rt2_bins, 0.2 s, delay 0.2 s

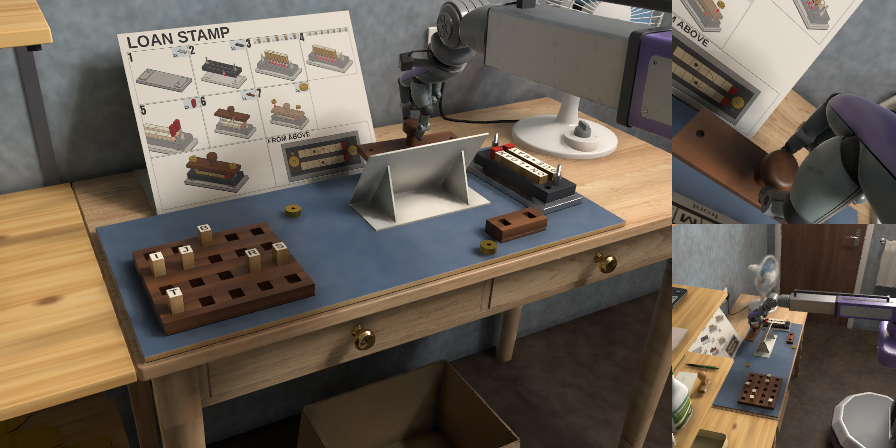R 867 40 117, 0 0 -100, 100 -2 0, 11, tips 15 24 122, 15 68 123, 7 32 72, -8 29 65, -17 31 57. Base. Camera -113 588 566, 80 -33 -50, -38 -93 1

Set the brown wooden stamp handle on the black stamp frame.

0 125 115 136 129 128 100 255 128 128 128 128 128 128 128 128 128 128 128 128 128 128 128 128 128 128
